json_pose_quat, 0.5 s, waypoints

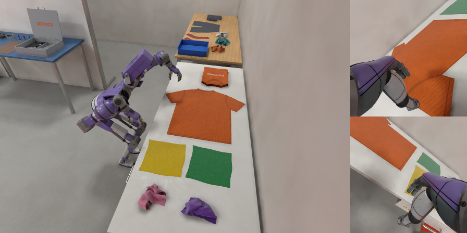R 292 -357 932, -8 0 -100, 100 -2 -8, 67, tips 15 6 124, 21 87 125, 4 88 125, -12 88 122. L 470 236 978, 0 0 -100, -99 17 0, 67, tips 15 -6 124, 21 -87 125, 4 -88 125, -12 -88 122. Base. Camera 767 -1380 1956, -13 74 -66, 98 19 2
{"right": {"position": [0.292, -0.357, 0.932], "rotation": [0.025, -0.712, -0.701, 0.028], "gripper": 0.067, "thumb": [0.015, 0.006, 0.124], "index": [0.021, 0.087, 0.125], "middle": [0.004, 0.088, 0.125], "ring": [-0.012, 0.088, 0.122]}, "left": {"position": [0.470, 0.236, 0.978], "rotation": [0.002, -0.643, 0.766, 0.001], "gripper": 0.067, "thumb": [0.015, -0.006, 0.124], "index": [0.021, -0.087, 0.125], "middle": [0.004, -0.088, 0.125], "ring": [-0.012, -0.088, 0.122]}, "base": [0.000, 0.000, 0.000]}

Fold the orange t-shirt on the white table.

{"right": {"position": [0.359, -0.334, 0.932], "rotation": [0.012, -0.800, -0.599, 0.017], "gripper": 0.038, "thumb": [0.015, 0.017, 0.124], "index": [0.021, 0.075, 0.126], "middle": [0.004, 0.075, 0.125], "ring": [-0.012, 0.075, 0.122]}, "left": {"position": [0.460, 0.236, 0.962], "rotation": [-0.001, -0.547, 0.837, -0.002], "gripper": 0.038, "thumb": [0.015, -0.017, 0.124], "index": [0.021, -0.075, 0.125], "middle": [0.004, -0.074, 0.125], "ring": [-0.012, -0.076, 0.122]}}
